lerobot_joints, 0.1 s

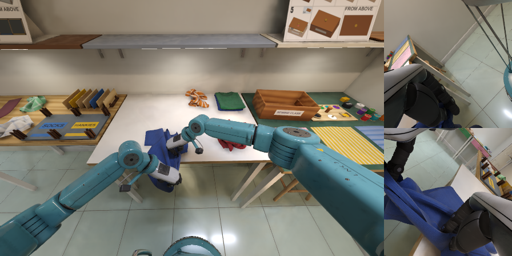R joints 76 10 -90 70 89 -46 -34, 499 68 806, 2 0 -100, 7 100 0, 0, tips -8 42 120, 20 38 120, 5 49 126. L joints 32 33 -45 116 66 -77 -42, 356 77 811, 3 0 -100, 10 99 0, 0, tips -4 -44 120, 19 -35 119, 6 -54 127. Torso joints 283. Base. Head -1 46. Camera 160 -2 1339, 70 -1 -72, -2 -100 0
{"right_j1.pos": 75.5, "right_j2.pos": 9.8, "right_j3.pos": -89.8, "right_j4.pos": 69.7, "right_j5.pos": 88.9, "right_j6.pos": -45.9, "right_j7.pos": -33.8, "right_grip.pos": 0, "right_thumb_x.pos": -7.7, "right_thumb_y.pos": 41.8, "right_thumb_z.pos": 120.1, "right_index_x.pos": 19.8, "right_index_y.pos": 37.6, "right_index_z.pos": 120.4, "right_middle_x.pos": 4.6, "right_middle_y.pos": 48.8, "right_middle_z.pos": 126.3, "left_j1.pos": 32.5, "left_j2.pos": 33.5, "left_j3.pos": -45.2, "left_j4.pos": 116.4, "left_j5.pos": 65.5, "left_j6.pos": -77.0, "left_j7.pos": -41.8, "left_grip.pos": 0, "left_thumb_x.pos": -3.9, "left_thumb_y.pos": -43.8, "left_thumb_z.pos": 119.5, "left_index_x.pos": 19.4, "left_index_y.pos": -34.9, "left_index_z.pos": 118.7, "left_middle_x.pos": 6.1, "left_middle_y.pos": -54.0, "left_middle_z.pos": 127.5, "t1.pos": 283.3, "forward.pos": 0.0, "left.pos": 0.0, "turn_left.pos": 0.0, "pan.pos": -1.0, "tilt.pos": 45.9}

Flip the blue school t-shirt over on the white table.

{"right_j1.pos": 75.6, "right_j2.pos": 10.1, "right_j3.pos": -90.2, "right_j4.pos": 71.8, "right_j5.pos": 88.6, "right_j6.pos": -46.1, "right_j7.pos": -32.3, "right_grip.pos": 0, "right_thumb_x.pos": 17.8, "right_thumb_y.pos": 73.1, "right_thumb_z.pos": 108.2, "right_index_x.pos": 18.8, "right_index_y.pos": 27.8, "right_index_z.pos": 114.8, "right_middle_x.pos": 5.5, "right_middle_y.pos": 36.7, "right_middle_z.pos": 119.2, "left_j1.pos": 31.8, "left_j2.pos": 33.9, "left_j3.pos": -45.5, "left_j4.pos": 117.6, "left_j5.pos": 65.7, "left_j6.pos": -77.4, "left_j7.pos": -41.1, "left_grip.pos": 0, "left_thumb_x.pos": 17.1, "left_thumb_y.pos": -68.9, "left_thumb_z.pos": 109.4, "left_index_x.pos": 18.4, "left_index_y.pos": -28.9, "left_index_z.pos": 115.7, "left_middle_x.pos": 4.6, "left_middle_y.pos": -38.7, "left_middle_z.pos": 119.2, "t1.pos": 283.4, "forward.pos": -5.7, "left.pos": 0.0, "turn_left.pos": 0.0, "pan.pos": -1.0, "tilt.pos": 45.9}
